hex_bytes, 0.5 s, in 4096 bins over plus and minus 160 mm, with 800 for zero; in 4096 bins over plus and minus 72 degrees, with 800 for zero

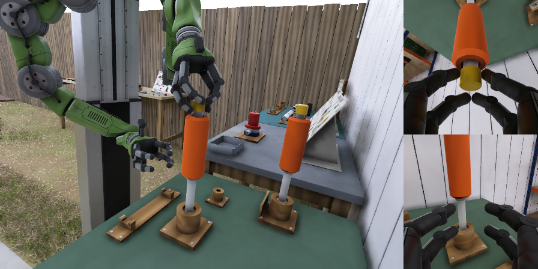R -94 262 581, 60 -1 -80, -80 0 -60, 38, tips 18 -27 147, 18 27 146, -18 27 146, -18 -27 146. L 7 78 489, 25 82 -52, 90 -1 43, 27, tips 18 21 146, 18 -22 146, -18 -7 142, -18 9 142. Base. Camera 418, 3 29 96, 100 -9 0

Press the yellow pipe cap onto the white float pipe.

800800800800800800B2D8008008008008008008008008008008008009F47EE5ED800800800A5F8008578078007B88008007228338008C782A800800800
